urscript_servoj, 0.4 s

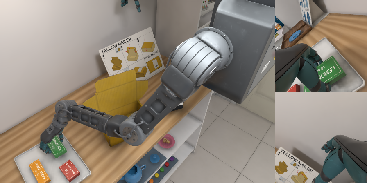R joints 81 29 -65 94 -129 91 -125, 624 -93 1345, 0 0 -100, 100 0 0, 96, tips 15 -12 123, 21 106 124, 4 106 125, -13 107 122. L joints 17 18 7 64 -21 -70 75, 523 544 903, 0 0 -100, -16 -99 0, 53, tips 15 -9 125, 21 -77 125, 4 -77 125, -13 -76 121. Torso joints 661. Base. Camera -186 700 1794, 51 -53 -68, -72 -69 -1
servoj([1.4126, 0.5141, -1.1396, 1.6375, -2.2480, 1.5804, -2.1774]) # right
rq_move(0) # right
set_thumb([0.015, -0.012, 0.123]) # right
set_index([0.021, 0.106, 0.124]) # right
set_middle([0.004, 0.106, 0.125]) # right
set_ring([-0.013, 0.107, 0.122]) # right
servoj([0.2885, 0.3107, 0.1278, 1.1135, -0.3636, -1.2289, 1.3081]) # left
rq_move(115) # left
set_thumb([0.015, -0.009, 0.125]) # left
set_index([0.021, -0.077, 0.125]) # left
set_middle([0.004, -0.077, 0.125]) # left
set_ring([-0.013, -0.076, 0.121]) # left
set_torso([0.661])
set_base([0.000, 0.000, 0.0000])

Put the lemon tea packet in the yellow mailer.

servoj([1.4115, 0.5147, -1.1402, 1.6385, -2.2488, 1.5798, -2.1769]) # right
servoj([0.2143, 0.3692, 0.1535, 1.4165, -0.2504, -1.4438, 1.1092]) # left
rq_move(155) # left
set_thumb([0.015, -0.024, 0.123]) # left
set_index([0.021, -0.069, 0.124]) # left
set_middle([0.004, -0.072, 0.124]) # left
set_ring([-0.013, -0.075, 0.122]) # left
set_base([0.000, 0.000, 0.0001])
